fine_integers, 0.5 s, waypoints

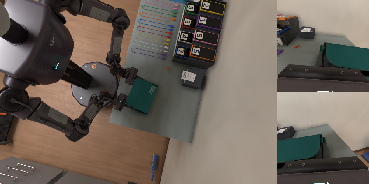R 511 -96 93, 95 -5 -30, -7 -100 -6, 2. L 517 93 94, 95 -1 -30, 1 -100 5, 2. Base. Camera 554 -109 1246, -4 10 -99, 94 34 -1
51127,-9611,9304,-25294,1475,-18552,237,51743,9325,9396,25030,531,18402,240,0,0,0

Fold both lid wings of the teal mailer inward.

51103,-9654,9212,-25566,1508,-18246,0,48562,12416,11893,25618,-7,17192,1743,56,9,2
